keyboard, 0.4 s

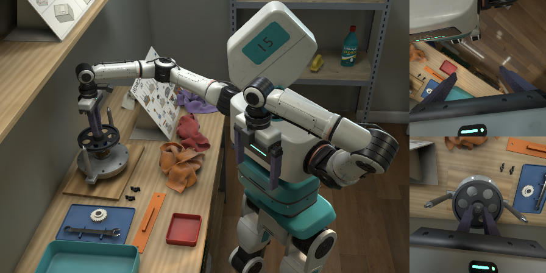R -476 1113 1527, 0 100 0, -19 0 -98, 27. L 107 882 990, 0 100 0, 60 0 -80, 128. Base. Camera 1330, -3 61 80, 100 4 0

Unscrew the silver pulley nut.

R> f1 e48
